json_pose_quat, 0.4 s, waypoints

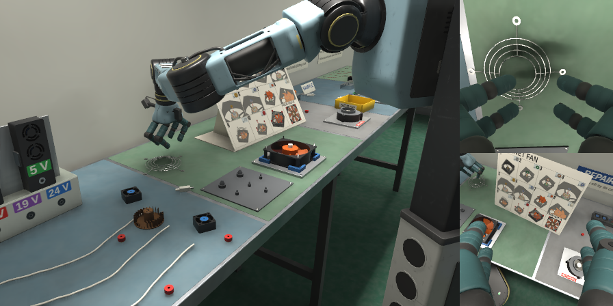R 433 -145 387, 50 63 -60, 82 -57 9, 112, tips 19 -66 131, 19 66 131, -19 66 131, -19 -66 131. L 457 490 57, 10 -1 -99, 61 -79 7, 39, tips 19 28 112, 19 -28 112, -19 -27 112, -19 28 112. Base. Camera -560 651 462, 87 -30 -39, -33 -95 0
{"right": {"position": [0.433, -0.145, 0.387], "rotation": [0.172, -0.782, -0.433, -0.413], "gripper": 0.112, "thumb": [0.019, -0.066, 0.131], "index": [0.019, 0.066, 0.131], "middle": [-0.019, 0.066, 0.131], "ring": [-0.019, -0.066, 0.131]}, "left": {"position": [0.457, 0.490, 0.057], "rotation": [0.022, 0.945, 0.324, 0.045], "gripper": 0.039, "thumb": [0.019, 0.028, 0.112], "index": [0.019, -0.028, 0.112], "middle": [-0.019, -0.027, 0.112], "ring": [-0.019, 0.028, 0.112]}, "base": [0.000, 0.000, 0.000]}

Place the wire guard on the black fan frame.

{"right": {"position": [0.432, -0.145, 0.387], "rotation": [0.173, -0.782, -0.433, -0.413]}, "left": {"position": [0.444, 0.513, 0.030], "rotation": [0.000, 0.949, 0.316, 0.000], "middle": [-0.019, -0.028, 0.112]}}
